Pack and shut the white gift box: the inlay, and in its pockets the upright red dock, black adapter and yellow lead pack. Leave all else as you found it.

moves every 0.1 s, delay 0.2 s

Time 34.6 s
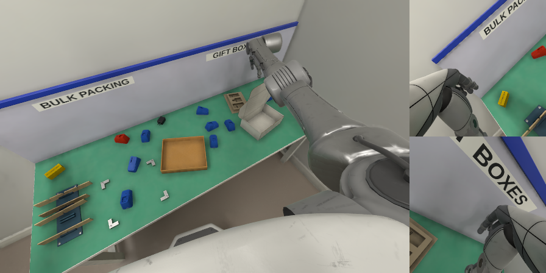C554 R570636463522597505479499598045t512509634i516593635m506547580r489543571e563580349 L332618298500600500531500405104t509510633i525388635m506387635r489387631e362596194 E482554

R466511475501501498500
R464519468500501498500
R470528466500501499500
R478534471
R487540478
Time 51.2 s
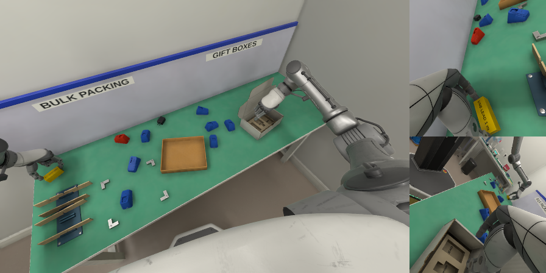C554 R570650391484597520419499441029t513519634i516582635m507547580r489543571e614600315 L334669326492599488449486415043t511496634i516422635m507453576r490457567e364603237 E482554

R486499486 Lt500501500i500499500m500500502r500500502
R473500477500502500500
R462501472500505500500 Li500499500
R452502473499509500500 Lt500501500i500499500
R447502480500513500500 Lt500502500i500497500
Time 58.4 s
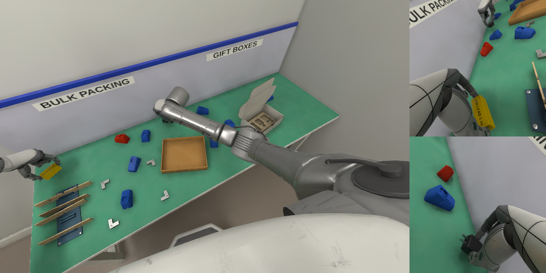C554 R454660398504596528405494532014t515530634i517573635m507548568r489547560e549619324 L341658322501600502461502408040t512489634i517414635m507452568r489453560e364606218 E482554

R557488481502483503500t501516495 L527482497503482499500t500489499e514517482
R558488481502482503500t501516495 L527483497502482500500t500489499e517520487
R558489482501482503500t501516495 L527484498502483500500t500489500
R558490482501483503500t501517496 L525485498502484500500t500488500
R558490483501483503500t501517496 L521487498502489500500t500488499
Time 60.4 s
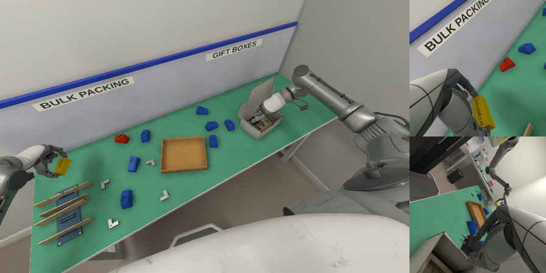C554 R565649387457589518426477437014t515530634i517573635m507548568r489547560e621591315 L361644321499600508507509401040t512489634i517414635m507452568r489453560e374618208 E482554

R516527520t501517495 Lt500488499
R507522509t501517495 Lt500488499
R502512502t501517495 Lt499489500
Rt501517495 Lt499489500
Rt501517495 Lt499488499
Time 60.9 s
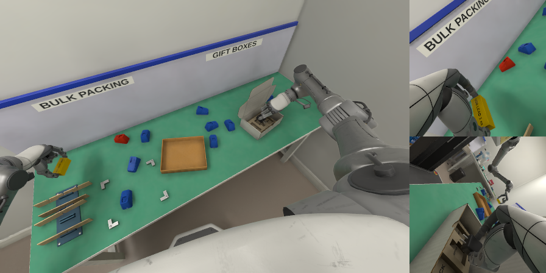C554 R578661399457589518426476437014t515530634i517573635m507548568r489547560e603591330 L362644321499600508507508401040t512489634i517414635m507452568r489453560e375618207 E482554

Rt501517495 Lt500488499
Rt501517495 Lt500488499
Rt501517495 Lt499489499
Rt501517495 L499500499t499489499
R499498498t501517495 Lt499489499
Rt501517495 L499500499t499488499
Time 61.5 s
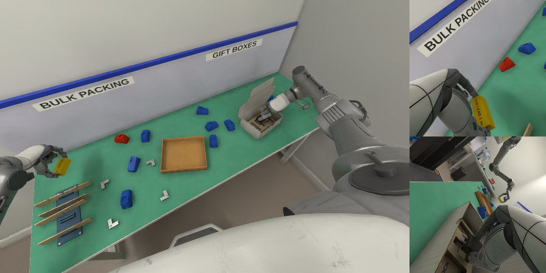C554 R578662400458589518425477437014t515530634i517573635m507548568r489547560e602591331 L361644321499600508507508401040t512489634i517414635m507452568r489453560e375618208 E482554

Rt501517495 Lt499488499
Rt501517495 Lt499488499
Rt501517495 Lt499489499
R500500499t501517495 Lt499489499
R500502500500501500500t501517495 Lt499489499
R499504500500502500500t501517495 Lt499488499
R499505499t501517495 Lt499488499
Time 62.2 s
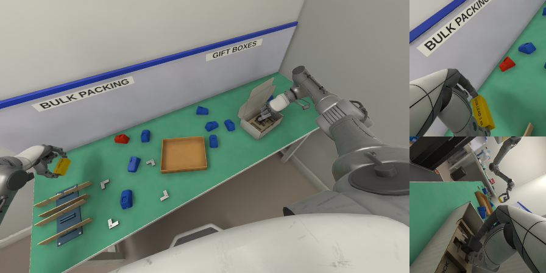C554 R578662400458589518425477437014t515530634i517573635m507548568r489547560e602591331 L361645321499600508507508401040t512489634i517414635m507452568r489453560e375618208 E482554

R500504498t501517495 Lt499488499
R501502499t501517495 Lt499489499
R501499499t501517495 Lt499489499
R501498499t501517495 Lt499489500
R500499499500500496500t501517495 Lt499488500
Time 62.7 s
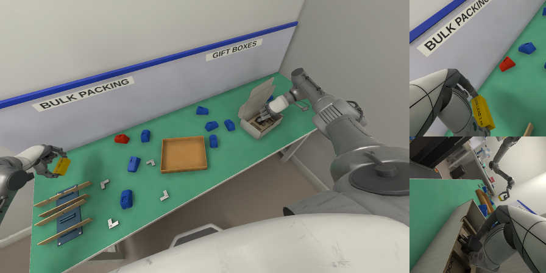C554 R578665400458589519424477439014t515530634i517573635m507548568r489547560e599592332 L361645321499600508507508401040t512489634i517414635m507452568r489453560e375618208 E482554

R497500499500500490500t501517495 Lt499488499
R495501498500501485500t501517495e519500488 Lt499488499
R494501498500501484500t501517495 Lt499488499
R494501498501501488500t501517495 Lt499489499
R496501498501501494500t501517495 Lt499489499
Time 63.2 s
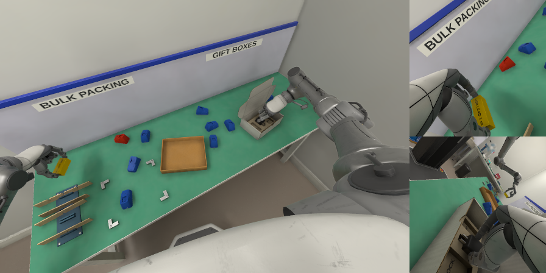C554 R577666401472594519421489439014t515530634i517573635m507548568r489547560e606592328 L361645321499600508507508401040t512489634i517414635m507452568r489453560e375618208 E482554

Rt501517495 Lt499488499
R500499499500500500500t501517495 Lt499488499
Rt501517495 Lt499488499
Rt501517495 Lt499488499
Rt501517495 Lt499489499
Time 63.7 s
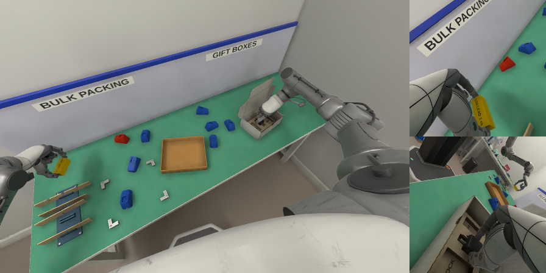C554 R576667400481596519420496440014t515530634i517573635m507548568r489547560e607592327 L361644321499600508507508401040t512489634i517414635m507452568r489453560e375618208 E482554

R500499499t501508498i501492498 Lt499489499
Rt500499500i500499500 Lt499488499
Ri500501500 Lt499488499
Lt499488499
Rt500500499i500501500 Lt499488499
Rt500499500i500501500 Lt499489499
Rt499495500i500505500m500500501 Lt499489499
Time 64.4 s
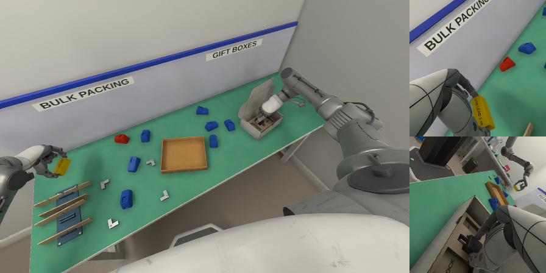C554 R576667400480596519420496440017t515528634i517575635m507548568r489547560e607592327 L361645321499600508507508401040t512489634i517414635m507452568r489453560e375618208 E482554

Rt499494500i500505500m500499506r500498505 Lt499488499
Rr500497507 Lt499488499
Ri499500500m500500507r500497507 Lt499488499
R500494499m500500506r500499506 Lt499488499
R500487499m500500505 Lt499488499
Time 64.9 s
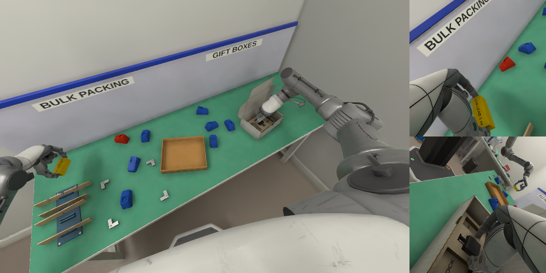C554 R576667400480596519420496440025t514522634i517580635m507547574r489544566e607592327 L361645321499600508507508401040t512489634i517414635m507452568r489453560e375618208 E482554

R500480496500501500500 Lt499489499
R498475490500502500500m500500502r500500501 Lt499489499
R495474481500506500500 Lt499488500
R491477471500511500500 Lt499488500
R489481463500515501500e542489460 Lt499488499
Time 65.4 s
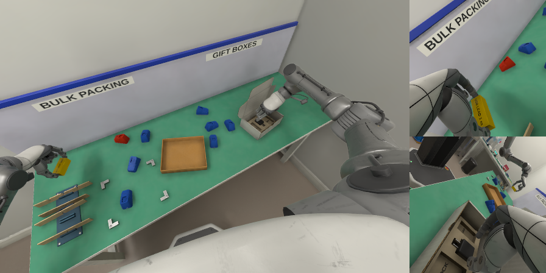C554 R576658398481596520419496442025t514522634i516580635m507547580r489543571e616589321 L361645321499600508507508401040t512489634i517414635m507452568r489453560e375618207 E482554

R487485458500517501500e540485459 Lt499488499
R487488455500518501500 Lt499488499
R487490454500518502500 Lt499489499
R487491456500517502500 Lt499489499
R488493458500516501500 Lt499489499
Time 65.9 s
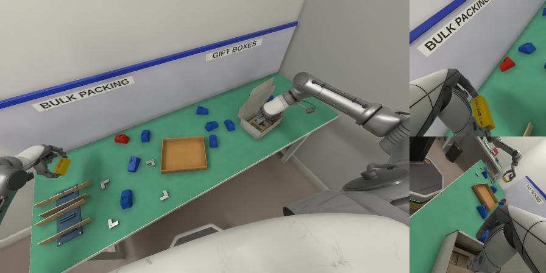C554 R571651381488596524407498463025t514522634i516580635m507547580r489543571e633582305 L361644321499600508507508401040t512489634i517414635m507452568r489453560e374618208 E482554

R489495464499512501500 Lt499488499
R492496473500507502500 Lt499488499
R495497484500503501500 Lt499488499
Lt499488499
Lt499489499
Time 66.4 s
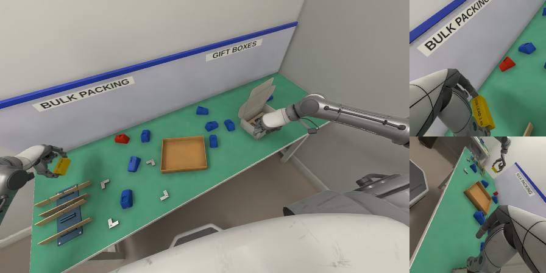C554 R565648362493596527401496487025t514522634i516580635m507547580r489543571e644571289 L361645321499600508507508401040t512489634i517414635m507452568r489453560e374618208 E482554

Lt499489499
R500499499 Lt499488499
Lt499488499 B500497499
Lt499488499 B500490496
Lt499488499 B500480493
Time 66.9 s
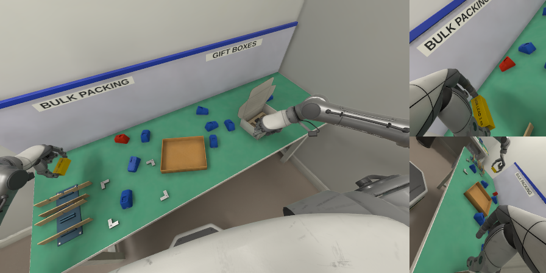C554 R565648361493596526401496488025t514522634i516580635m507547580r489543571e644571289 L361645321499600508507508401040t512489634i517414635m507452568r489453560e374618208 E482554

Lt499489499 B499469489
Lt499489499 B499459485
Lt499488499 B499450482
Lt499488499 B499442479
Lt499488499 B498436477
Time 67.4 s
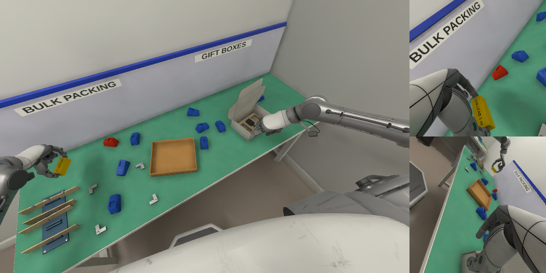C554 R565647361493596526401496487025t514522634i516580635m507547580r489543571e645571289 L362645321499600508507509401040t512489634i517414635m507452568r489453560e375618208 E482554

Lt499488499 B498432475
Lt499489499 B498429474
Lt499489499 B498428474
Lt499488499 B498430475
Lt499488500 B498433476
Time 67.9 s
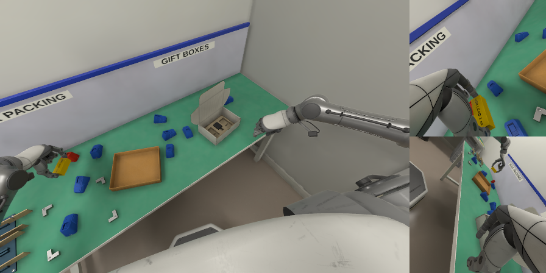C554 R565648361493596526401496487025t514522634i516580635m507547580r489543571e648571289 L361645321499600508507508401040t512489634i517414635m507452568r489453560e378618210 E482554

Lt499488500 B498438477
Lt499488499 B499445479
Lt499488499 B499452482
Lt499488499 B500461486
Lt499489499 B500471490
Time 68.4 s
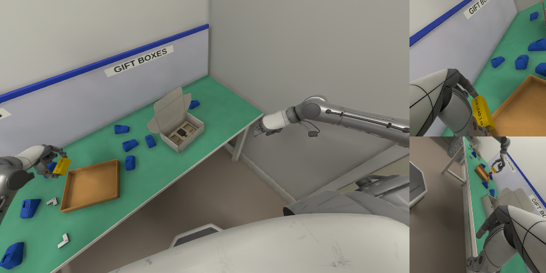C554 R564648361492596526401496487025t514522634i516580635m507547580r489543571e643571289 L361644321499600508507508401040t512489634i517414635m507452568r489453560e374618208 E482554

Lt499489499 B500482494
Lt499489499
Lt499488499
Lt499488499
Lt499488499
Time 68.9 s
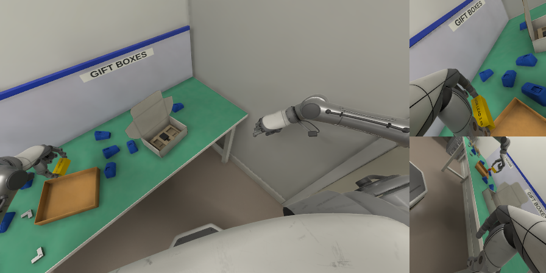C554 R564648361492596526401496487025t514522634i516580635m507547580r489543571e643571289 L360644321499600508507508401040t512489634i517414635m507452568r489453560e373618208 E482554

Lt499489499
Lt499489499
Lt499488499
Lt499488499
Lt499488499
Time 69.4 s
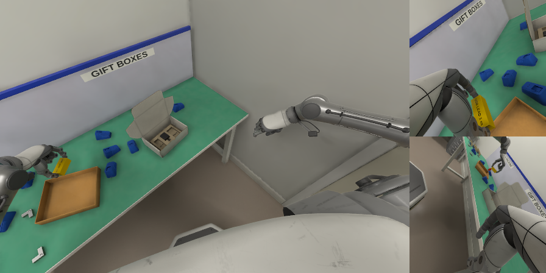C554 R565648361493596526401496487025t514522634i516580635m507547580r489543571e644571289 L361644321499600508507508401040t512489634i517414635m507452568r489453560e374618208 E482554

Lt499488499
Lt499489499
Lt499489499 E510500
Lt499488499 E535500
Lt499488499 E569500
Lt499488499 E600500
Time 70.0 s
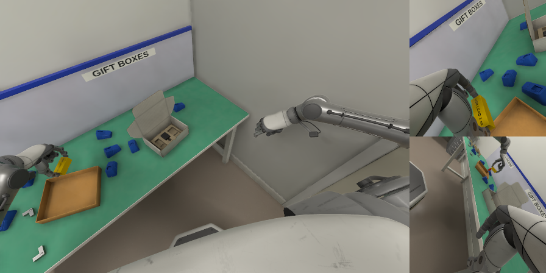C554 R567648360493596526401496489025t514522634i516580635m507547580r489543571e645571287 L363645324499600508505508401040t512489634i517414635m507452568r489453560e374618210 E483554

Lt499488499 E616500
Lt499489499 E613500
Lt499489499 E590500
Lt499488499 E555500
Lt499488499
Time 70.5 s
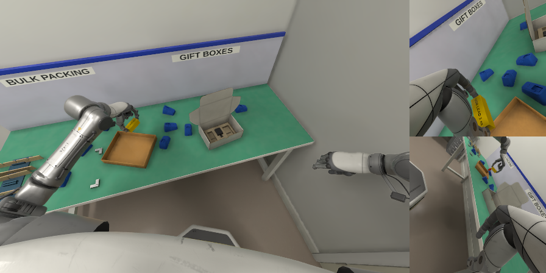C554 R624648307508596526410496543025t514522634i516580635m507547580r489543571e652571203 L430645383504600508453508412040t512489634i517414635m507452568r489453560e381618280 E515554

Lt499488499
Lt499488500
Lt499489500
Lt499488499
Lt499488499
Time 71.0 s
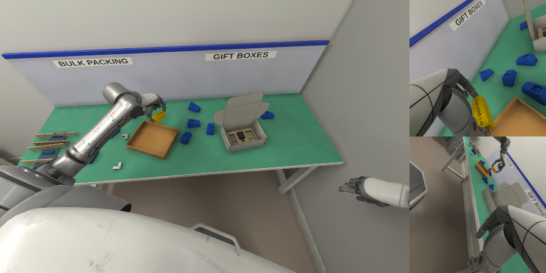C554 R630648295510596525414496551025t514522634i516580635m507547580r489543571e649571190 L445645388504600507445508417040t512489634i517414635m507452568r489453560e386618291 E520554

L502499498t499488499
L510499495t499489499
L520498490500499500500t499489499
L534498484499497500500t499489499
L544497480498495499500t499488499
L550497478497490499500t499488499
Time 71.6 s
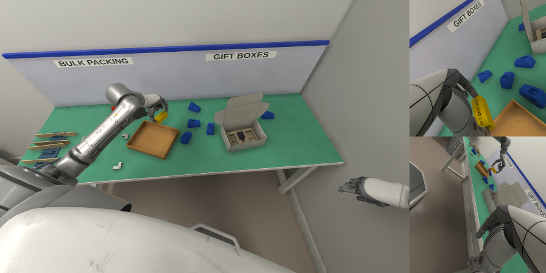C554 R630648295510596525414496551025t514522634i516580635m507547580r489543571e649571190 L450644386504600507446508416040t512489634i517414635m507452568r489453560e390621291 E520554

L551497477497487498500t499488499
L552497477496485498500t498489499
L551497477496485498500t498489499
L551496477496484498500t498488499
L552496476496484497500t499488499
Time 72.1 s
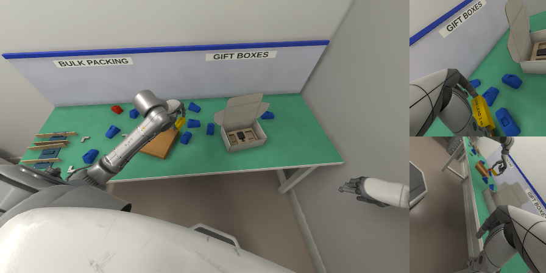C554 R630648295510596525414496551025t514522634i516580635m507547580r489543571e649571190 L476643375506600503464505407040t512489634i517414635m507452568r489453560e412633293 E520554

L552496476496485497500t498488499
L551496478496485497500t498488499
L552497480497485497500t498488499e556506502
L553500484497485497500t498489499e543498512
L551504491497485497500t498489499e529490525
